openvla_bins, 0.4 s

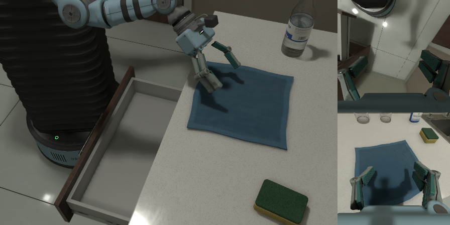R 141 -94 906, 63 77 13, -59 58 -56, 95. L -29 -607 1446, 2 61 79, -6 -79 61, 120. Camera 1167, -2 -61 -79

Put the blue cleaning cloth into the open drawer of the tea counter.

136 138 133 128 128 128 202 128 128 128 128 128 128 255
